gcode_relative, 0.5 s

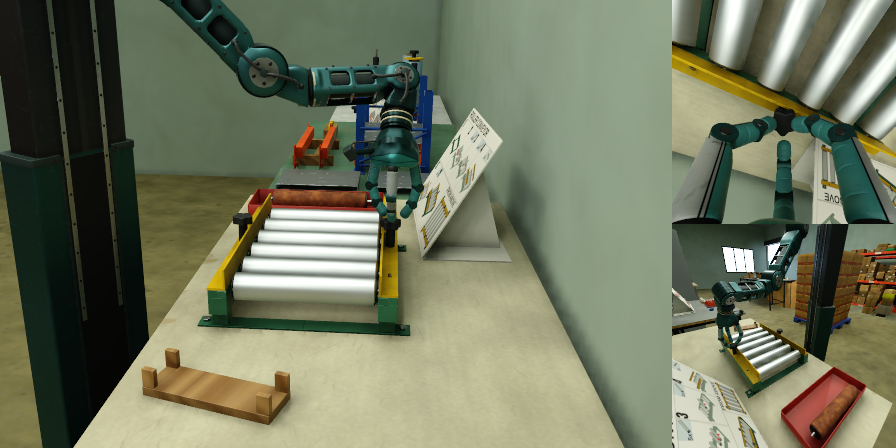R 451 294 152, -1 1 -100, -44 90 1, 26, tips 0 -19 153, 17 10 152, -22 13 155. Base. Camera 1078 -813 551, -53 78 -32, 82 57 1

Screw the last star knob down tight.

G91 G1 X-0.4 Y-0.9 Z-0.3 A-0.2 B0.2 C55.8 S22.7
M100 (middle) 5.7 -3.8 -2.3
